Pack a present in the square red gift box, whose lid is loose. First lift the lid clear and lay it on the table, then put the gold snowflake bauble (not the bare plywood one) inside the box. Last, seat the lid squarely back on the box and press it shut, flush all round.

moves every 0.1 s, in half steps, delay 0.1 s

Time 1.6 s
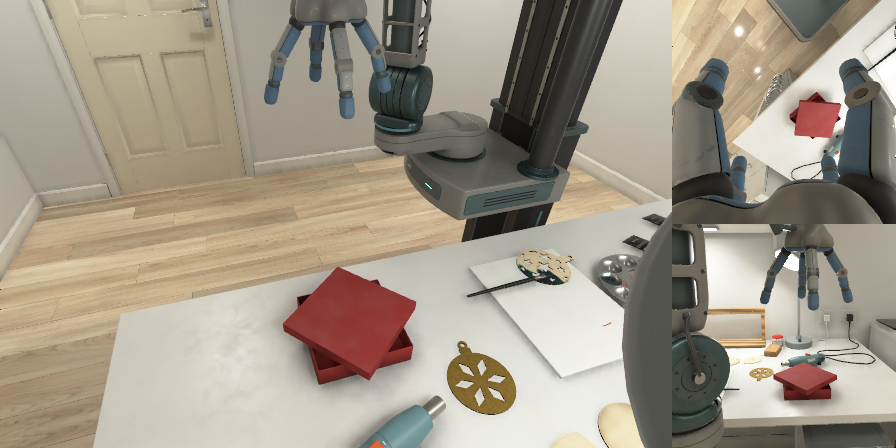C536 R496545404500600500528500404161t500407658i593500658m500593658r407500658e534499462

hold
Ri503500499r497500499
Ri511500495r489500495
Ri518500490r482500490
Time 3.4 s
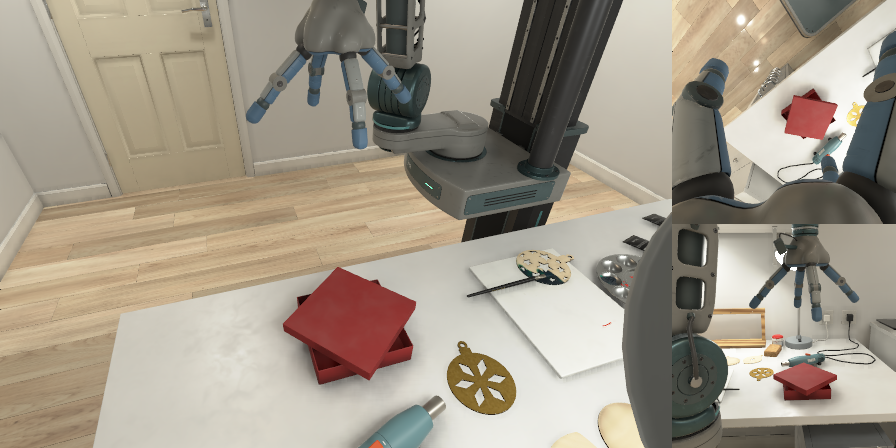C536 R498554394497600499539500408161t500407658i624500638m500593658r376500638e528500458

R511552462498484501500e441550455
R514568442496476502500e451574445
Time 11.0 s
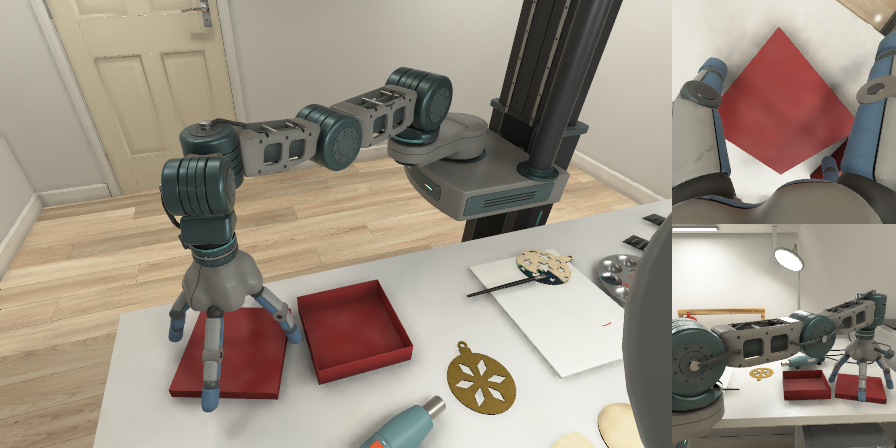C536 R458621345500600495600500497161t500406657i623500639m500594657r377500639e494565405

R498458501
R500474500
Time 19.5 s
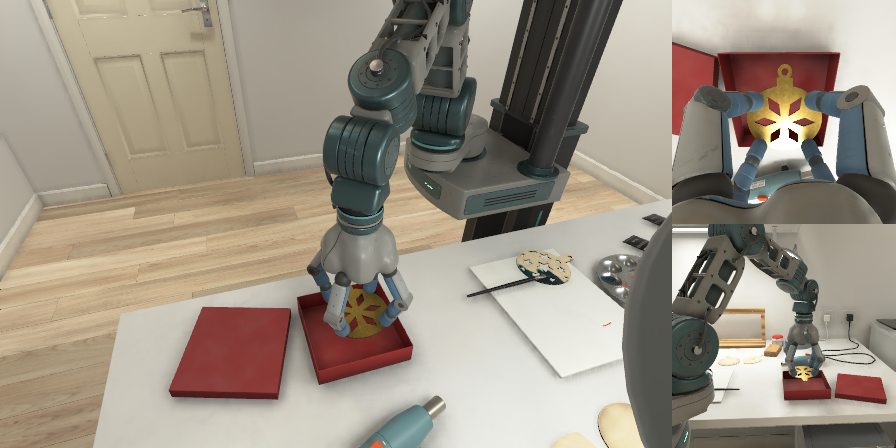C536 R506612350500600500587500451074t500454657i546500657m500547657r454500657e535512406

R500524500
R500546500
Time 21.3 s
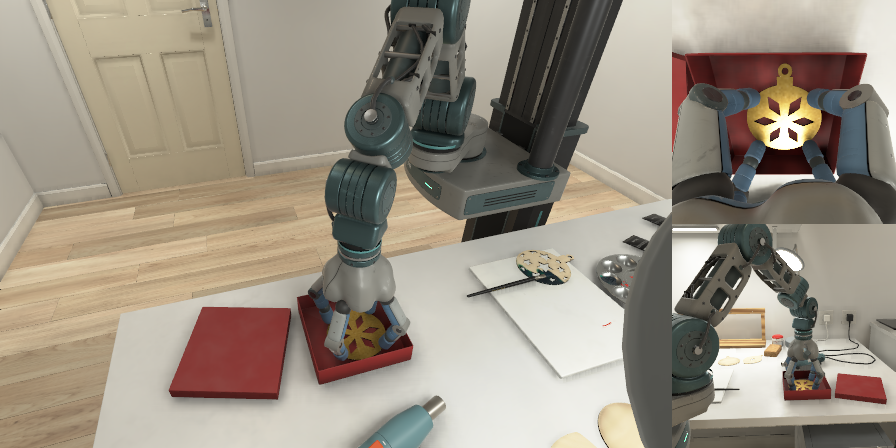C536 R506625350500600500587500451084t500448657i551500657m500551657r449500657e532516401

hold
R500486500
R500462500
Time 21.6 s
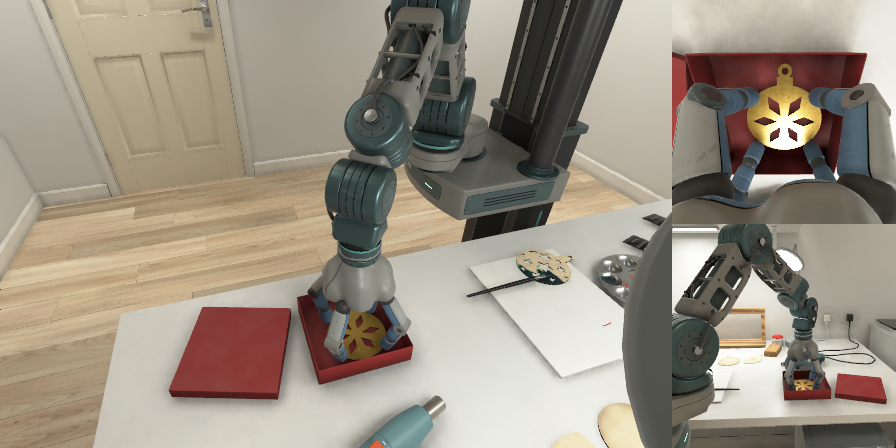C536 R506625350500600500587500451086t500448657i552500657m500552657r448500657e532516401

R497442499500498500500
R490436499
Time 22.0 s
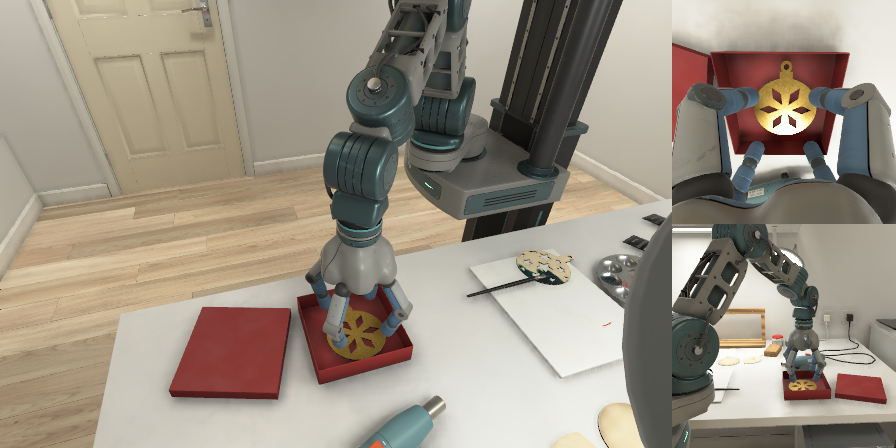C536 R505615350500600500588500452086t500448657i552500657m500552657r448500657e534513405

R422490495494478501500
R404498491492474502500
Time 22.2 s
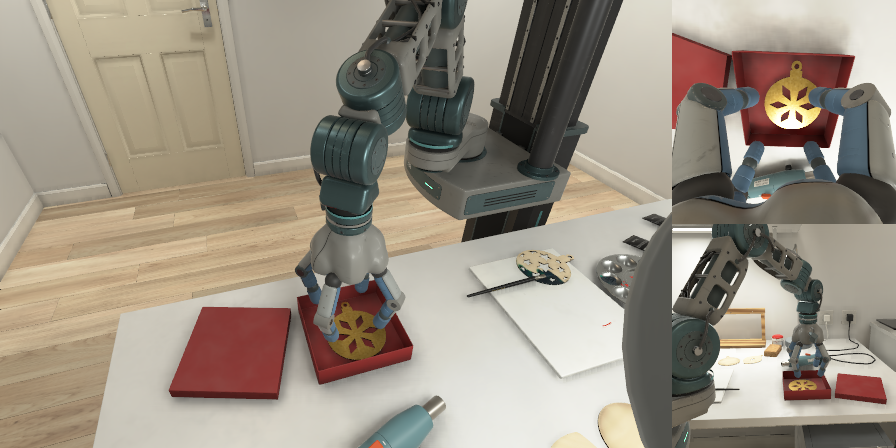C536 R500611349500600499590500456086t500448657i552500657m500552657r448500657e531513406

R395502492490470503500
R392502491490470503500
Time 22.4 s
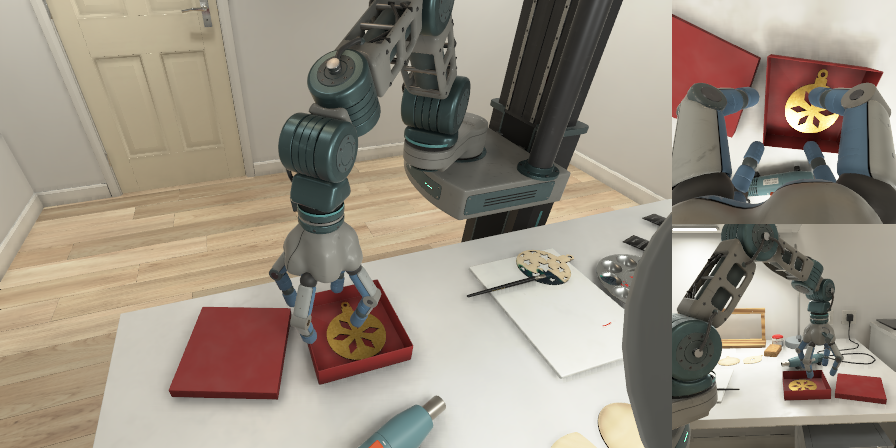C536 R490611348499600496594499465086t500448657i552500657m500552657r448500657e525516406

R394502490490470503500
R397502491490470503500
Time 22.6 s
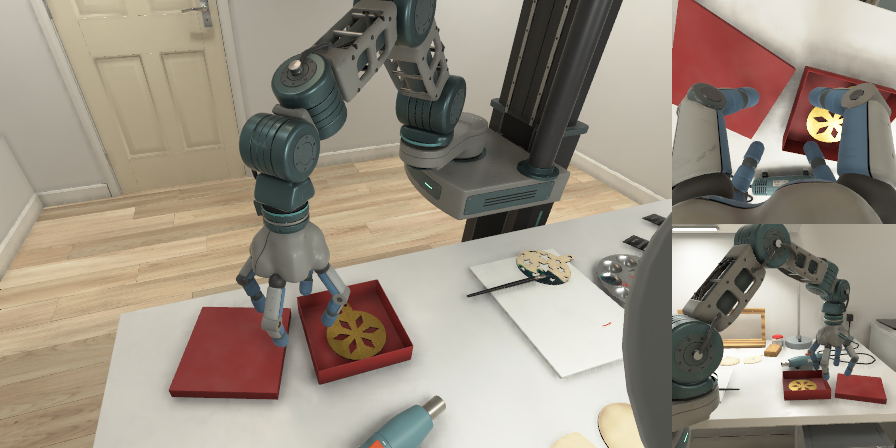C536 R479611347499600493597499476086t500448657i552500657m500552657r448500657e518520406

R410502495490474503500
R432502496492482502500
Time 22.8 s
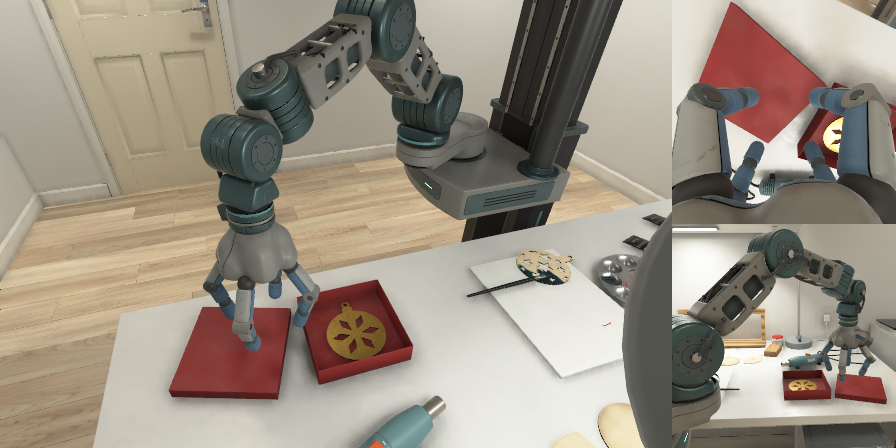C536 R468612346499599490599499487086t500448657i552500657m500552657r448500657e511525406

R461500496496490500500
R483500498498496501500
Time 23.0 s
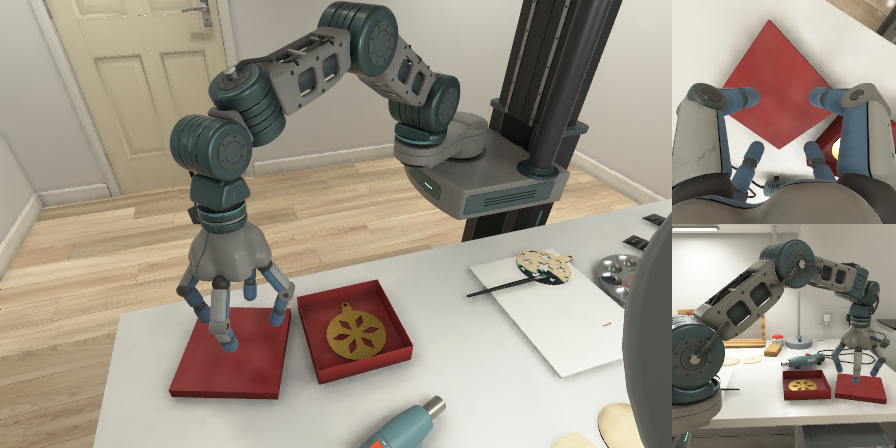C536 R460612346500599487600500495086t500448657i552500657m500552657r448500657e506529407

hold
hold
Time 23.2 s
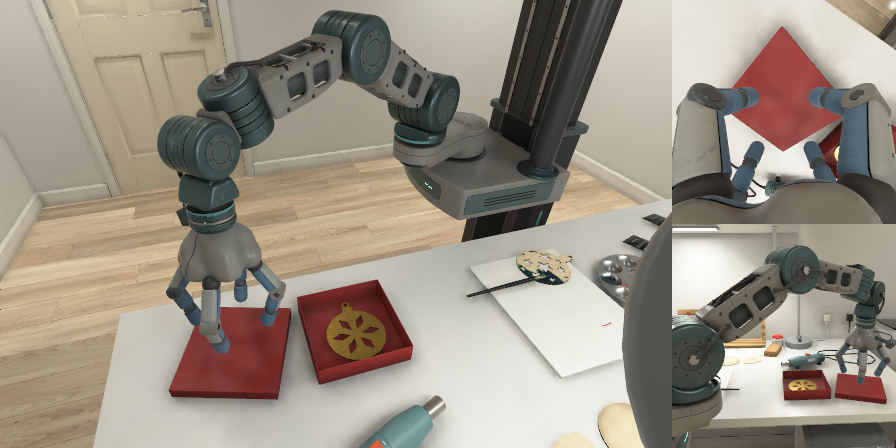C536 R458612345500599487600500497086t500448657i552500657m500552657r448500657e504531407

hold
hold
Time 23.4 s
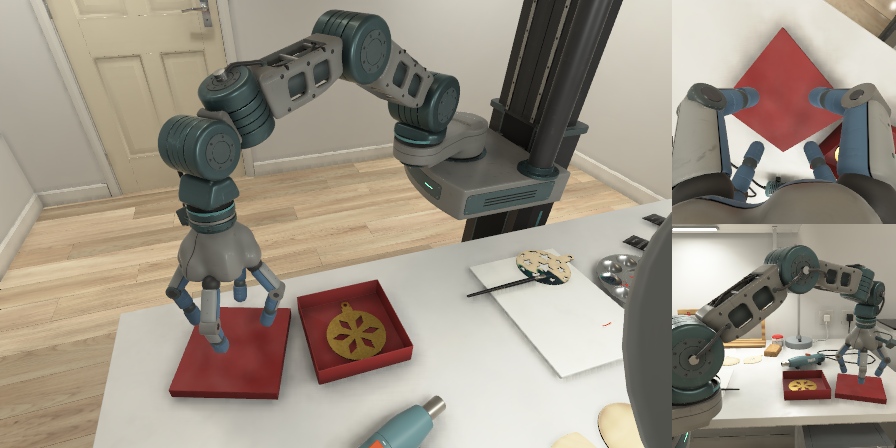C536 R458612345499599486600500497086t500448657i552500657m500552657r448500657e505531407

Rt500494502i511500502m500506502r489500502
Rt500481503i535500500m500519503r465500500
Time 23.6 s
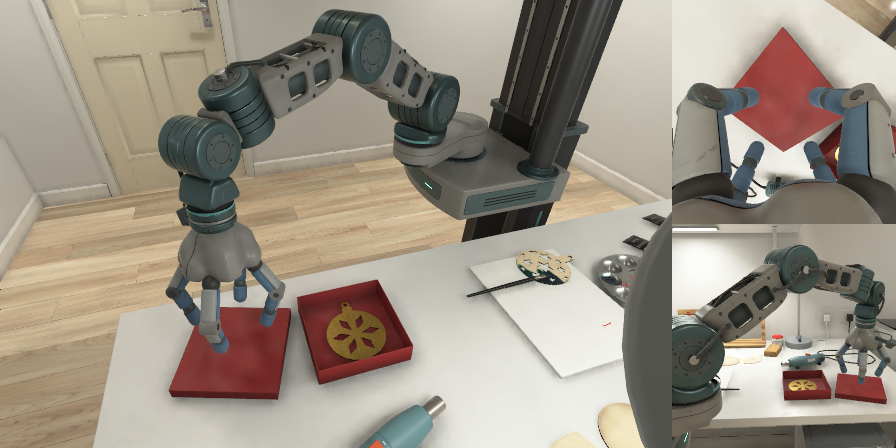C536 R458612345499599486600500497087t500447657i553500657m500553657r447500657e505531407

Rt500468502i552500493m500532502r448500493
Rt500469499i555500482m500534499r445500482
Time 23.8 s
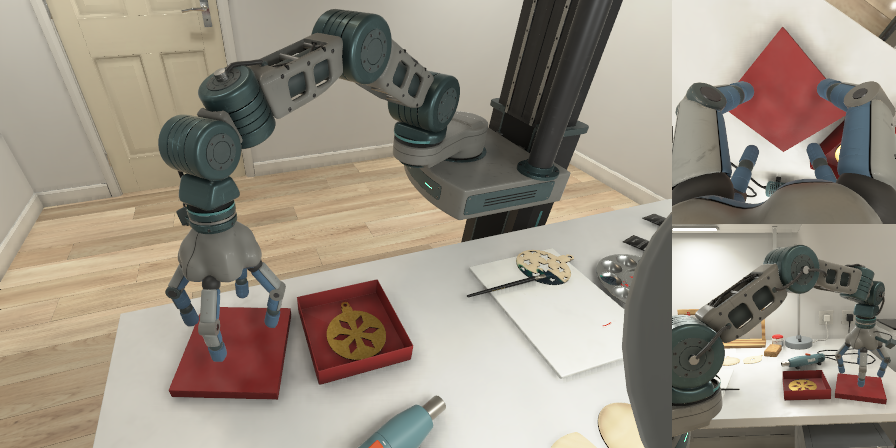C536 R458612345499599486600500497111t500434660i574500659m500564660r426500659e505531407

Rt500479497i533500486m500524497r466500486
R500500500i518500489r482500489
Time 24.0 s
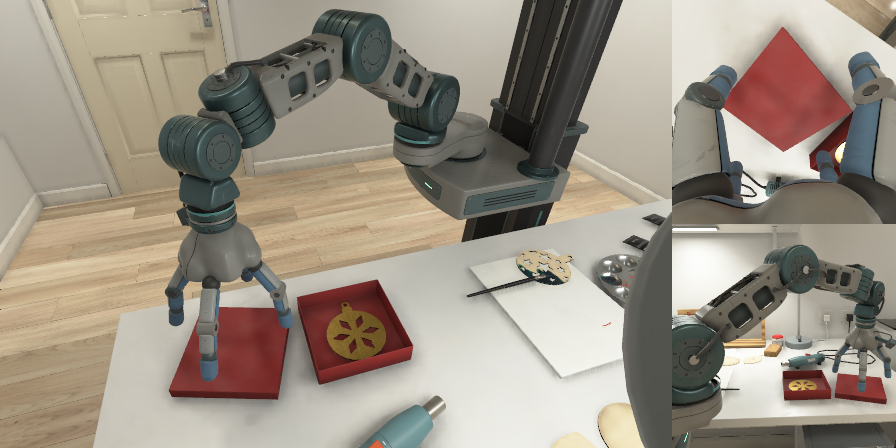C536 R458612345499599486600500496156t500412659i608500649m500587660r391500649e505531407

Ri509500494r490500493
Ri508500494m500501499r493500494
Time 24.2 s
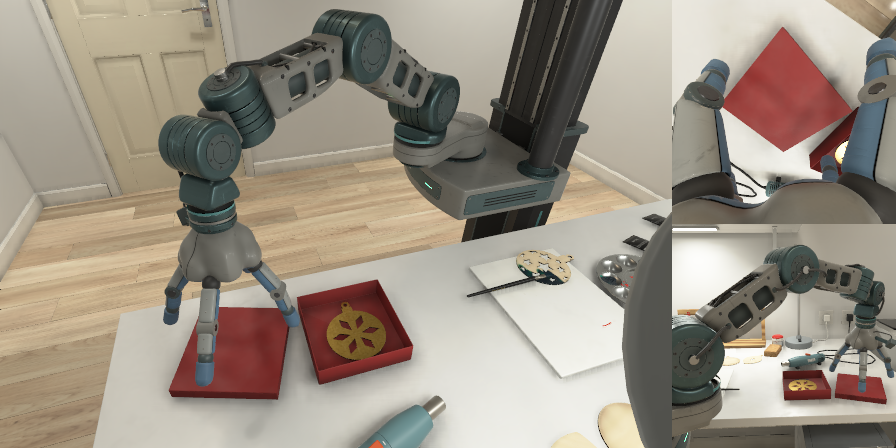C536 R458612345499599486600500496161t500407658i617500644m500593658r382500643e505531407

R500504500
R500522500i503500497
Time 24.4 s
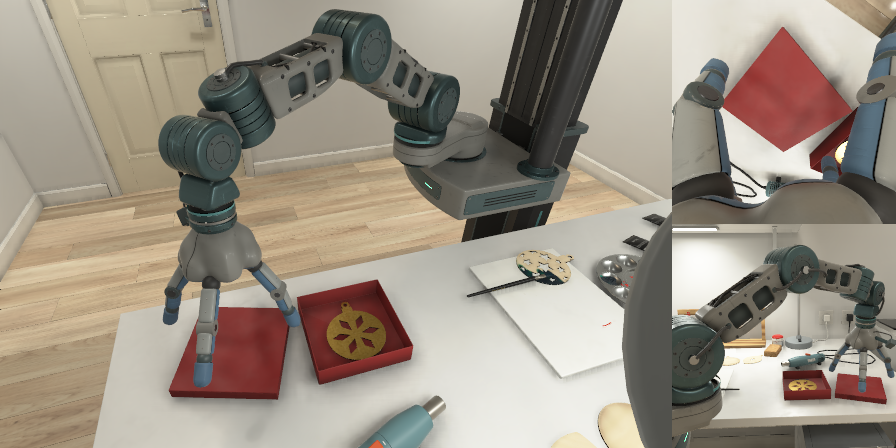C536 R458612345499599486600500496161t500407658i622500640m500593658r378500640e505531407

R500540500
R500548500
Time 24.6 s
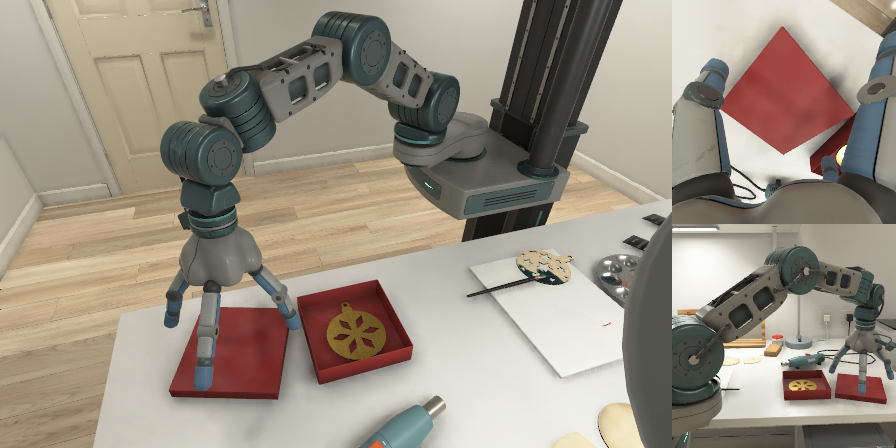C536 R458615345499599486600500496161t500407658i624500639m500593657r377500639e504532407

R500548500
R500540500
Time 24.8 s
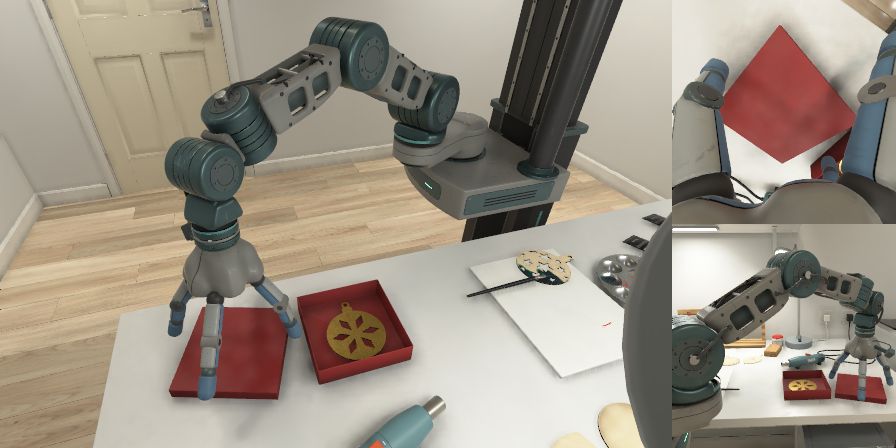C536 R458620345500599486600500497161t500407658i624500638m500593657r376500639e504534406

R501532502
R500516500
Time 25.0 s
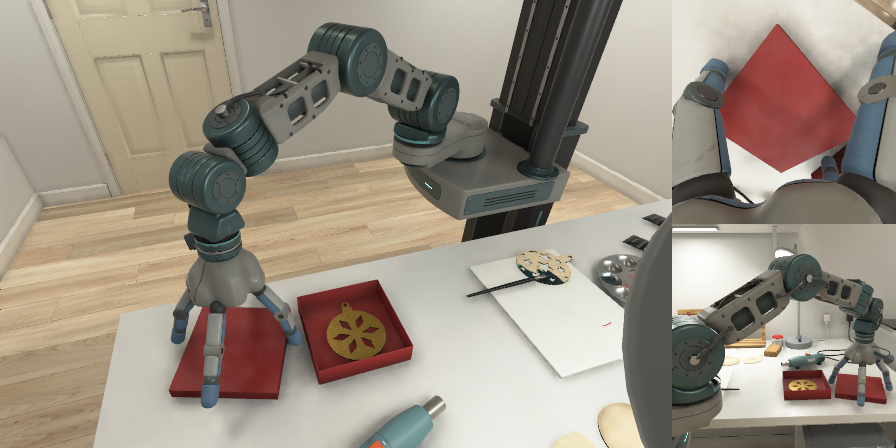C536 R458624345500599486600500496161t500407658i624500638m500593657r376500639e503535405

hold
R500500500
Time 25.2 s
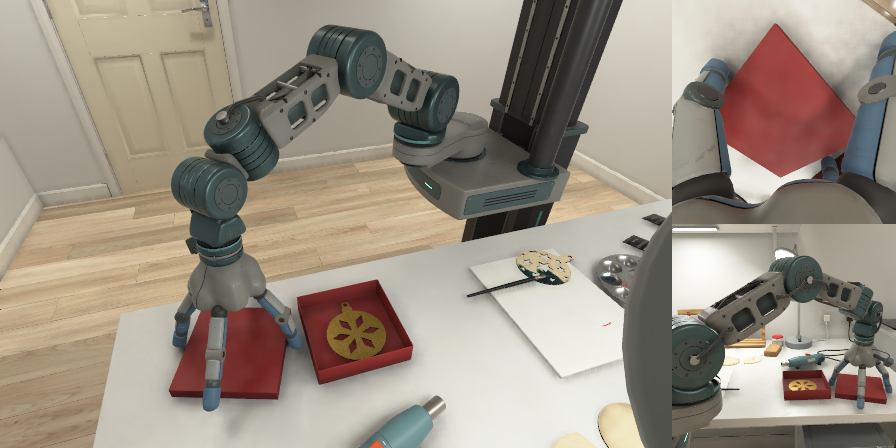C536 R458626345499599486600500496161t500407658i624500638m500593657r376500639e503536405

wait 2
Rt500511500m500488500
Rt500512500
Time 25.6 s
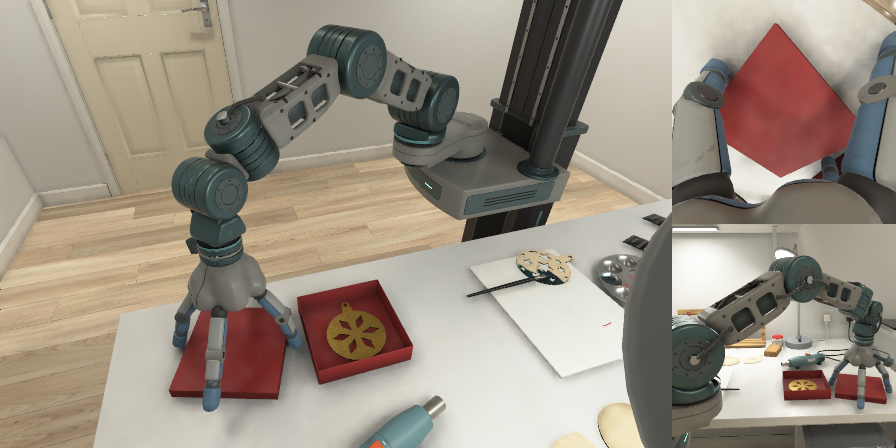C536 R458626345499599486600500496161t500407658i624500638m500593657r376500639e503536405

Rt500510499m500489500
Rt500499500m500498501
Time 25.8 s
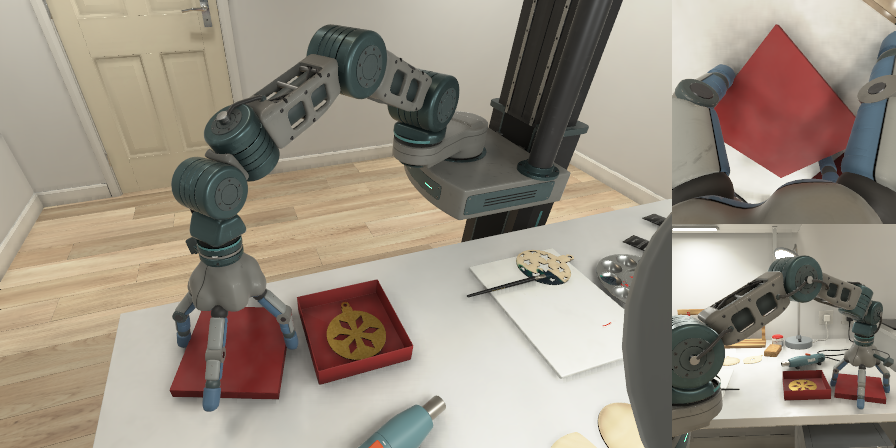C536 R458626345499599486600500496152t500415657i624500638m500586657r376500639e503536405

Rt500501502i498500502m500493503r502500501
Rt500504503i494500505m500490504r506500505
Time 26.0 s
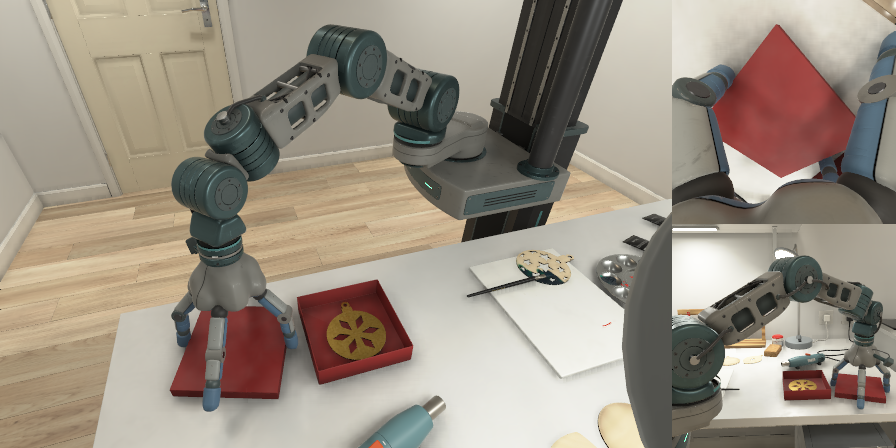C536 R458626345499599486600500496153t500414657i624500638m500586657r376500639e503536405

Rt500506502i493500506m500491503r507500506
Rt500508501i493500506m500491502r507500505
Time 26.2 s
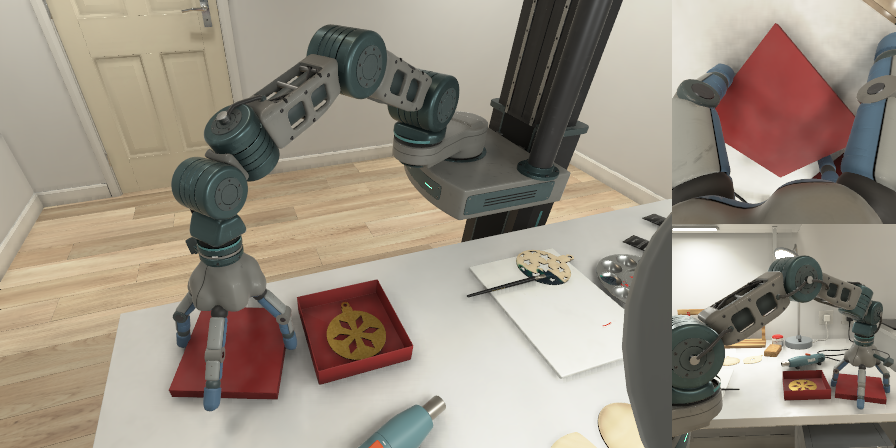C536 R458626345499599486600500496152t500414658i620500641m500584658r380500641e503536405

Ri493500505r507500505
Ri493500505r507500505
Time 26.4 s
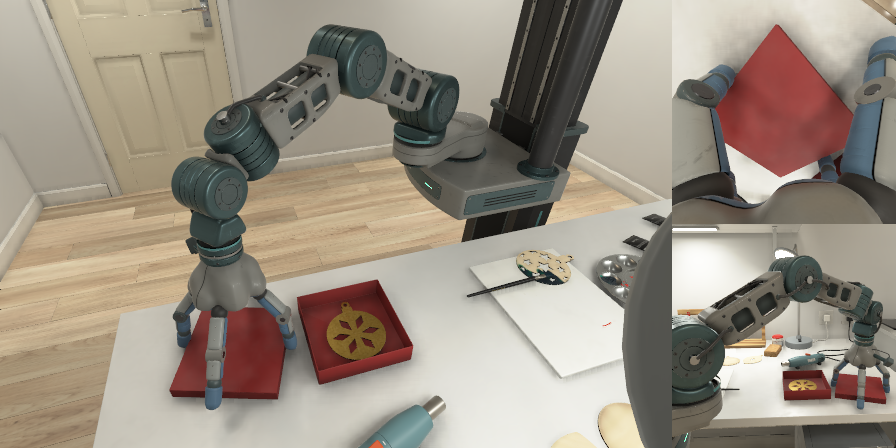C536 R458626345499599486600500496150t500416658i617500645m500585658r384500645e503536405

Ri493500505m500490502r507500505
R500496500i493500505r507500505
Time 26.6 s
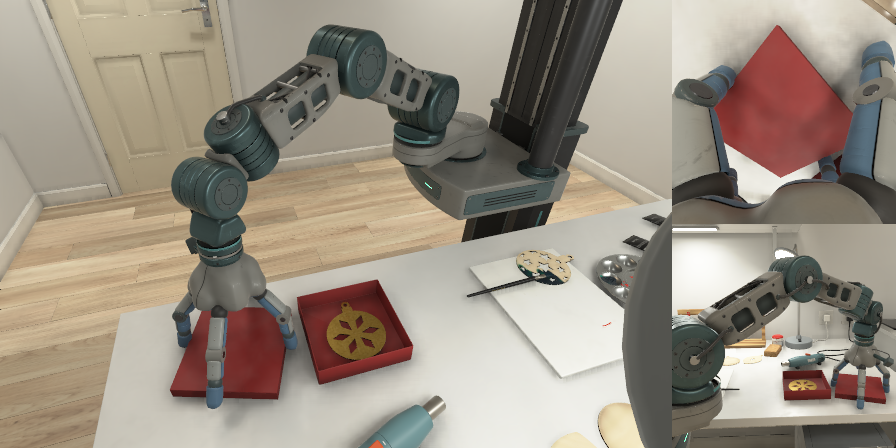C536 R458626345499599486600500496150t500416658i612500648m500585658r388500648e503536405

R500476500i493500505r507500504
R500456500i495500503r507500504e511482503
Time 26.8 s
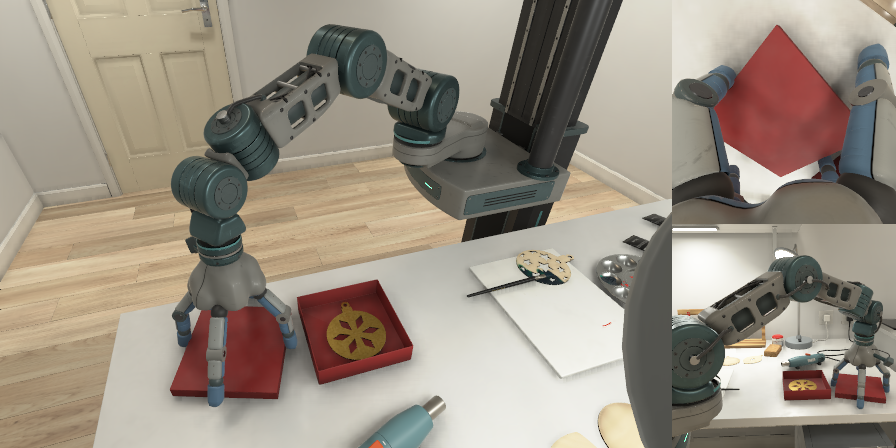C536 R458625345499599486600500496150t500416658i609500650m500585658r393500651e503536405

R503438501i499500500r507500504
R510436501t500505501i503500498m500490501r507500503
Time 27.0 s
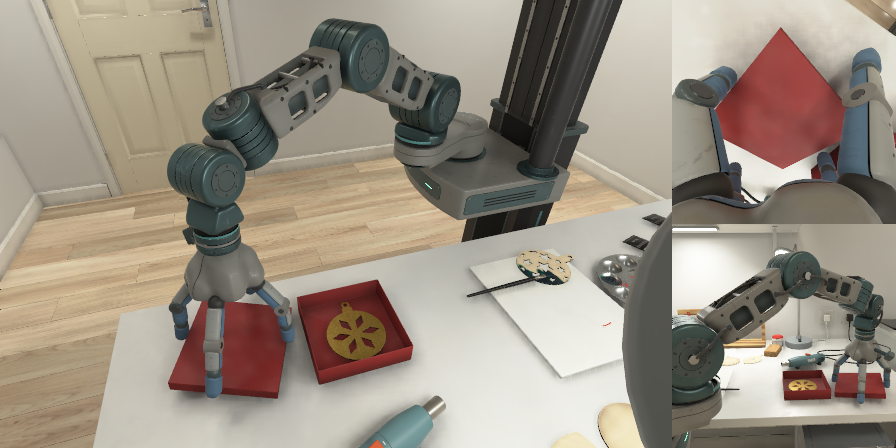C536 R458619345499599486600500496141t500420659i606500652m500580659r397500653e504534405

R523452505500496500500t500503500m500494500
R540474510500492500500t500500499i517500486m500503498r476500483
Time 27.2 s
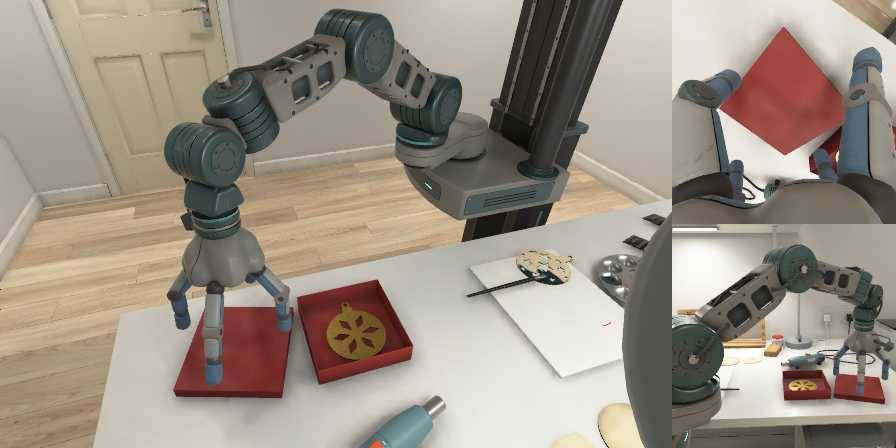C536 R460613345499599486600500497134t500422659i607500651m500574660r401500655e506531406

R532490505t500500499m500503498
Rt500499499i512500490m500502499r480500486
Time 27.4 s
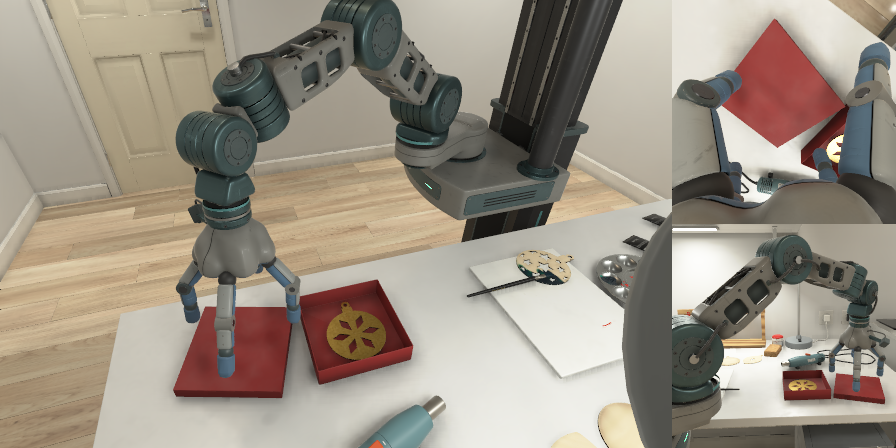C536 R464611346499599486600501500134t500422658i616500645m500575659r389500648e508526408

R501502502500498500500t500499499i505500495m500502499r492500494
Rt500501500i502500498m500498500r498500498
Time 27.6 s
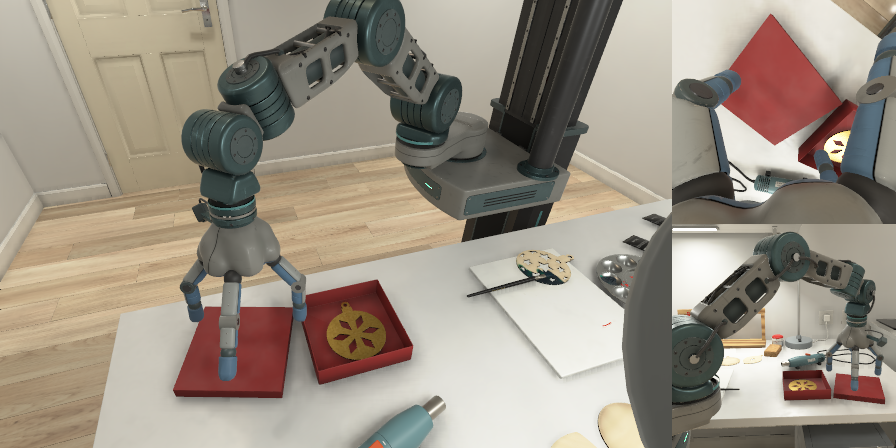C536 R465611346499599486600501500135t500422658i623500639m500576658r378500639e509525408

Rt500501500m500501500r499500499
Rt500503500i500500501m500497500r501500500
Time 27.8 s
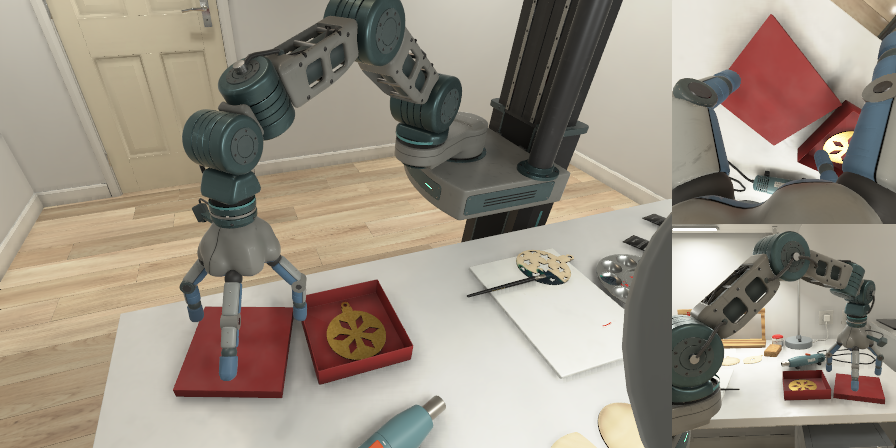C536 R465611346499599486600501501135t500422658i624500638m500576658r376500638e509525408

R497502499i499500501m500497501r501500501
R489506497500502500500t500496501m500503501
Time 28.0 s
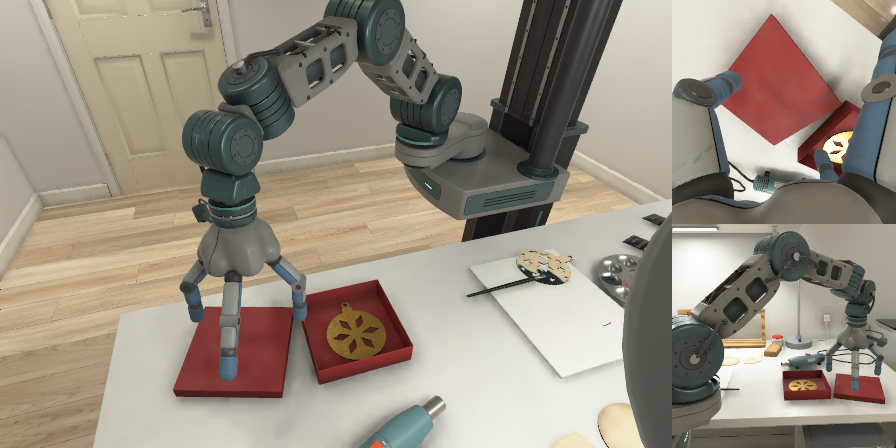C536 R465611346499599486600501501133t500424658i624500638m500575658r377500638e509525408

R480512497500504500500t500487501m500514501r499500500
R477518496501504497500t500484500i501500499m500518499r499500499
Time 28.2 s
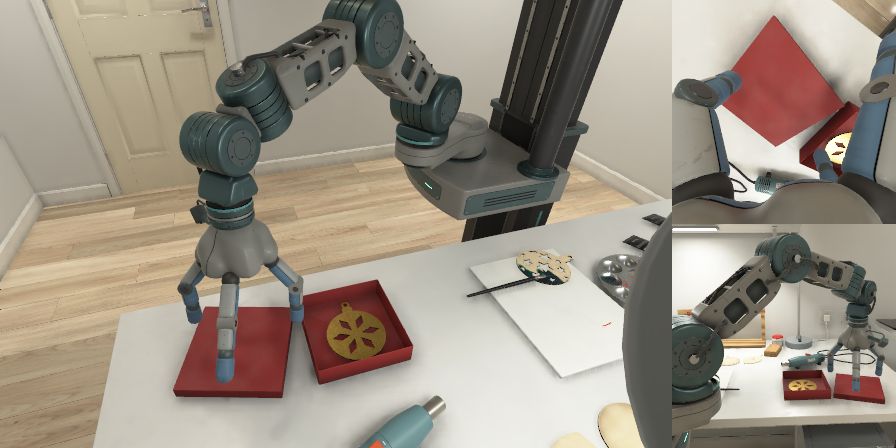C536 R463612346499599486600501500137t500421658i623500639m500577659r377500639e509526408

R480518497t500489499
R486522496500502500500t500495499
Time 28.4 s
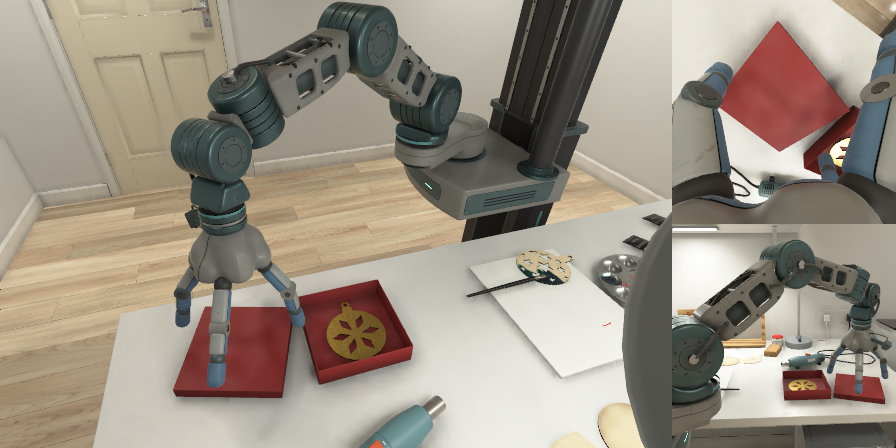C536 R461614346500599486600500499161t500409658i623500639m500589659r376500638e507529407

R492524498
R497526499
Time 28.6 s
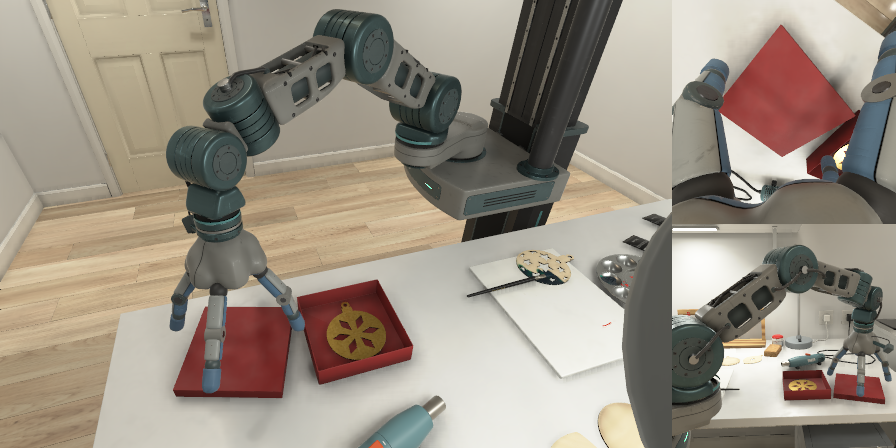C536 R460616345500599486600500498161t500407658i624500638m500593658r376500638e505531406

R498528501
R500528500
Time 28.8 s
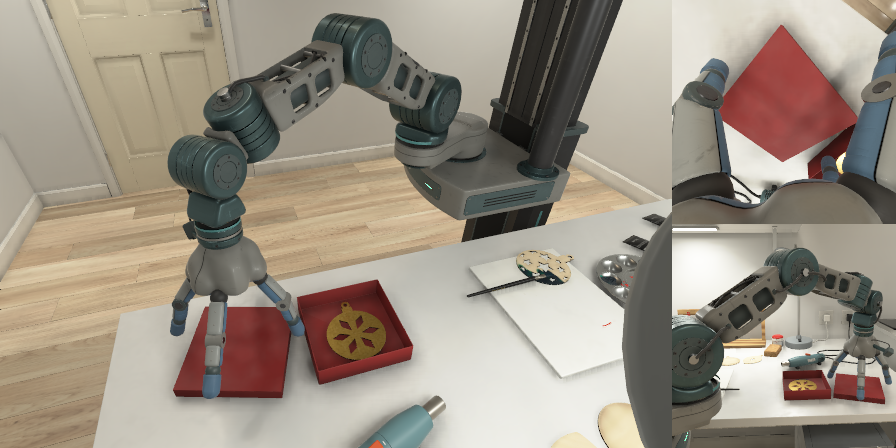C536 R459619345500599486600500498161t500407658i624500638m500593658r376500638e505532406

R500526500
R500526500
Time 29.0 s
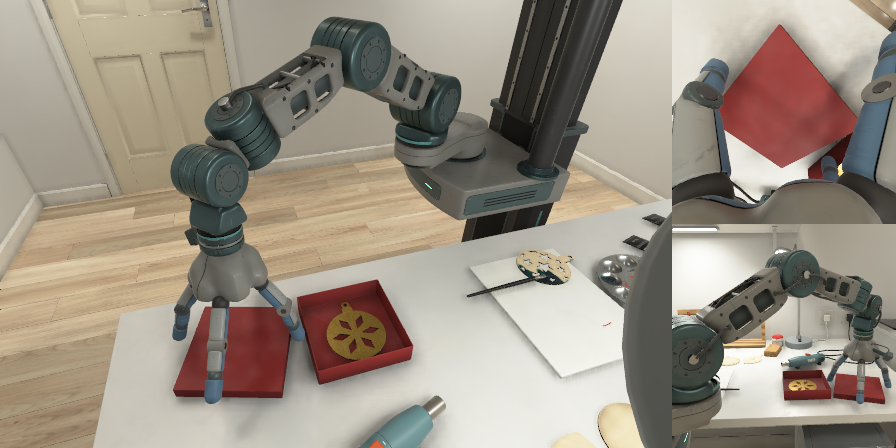C536 R459622345500599486600500498161t500407658i624500638m500593658r376500638e504533405

R500522500
R500514500
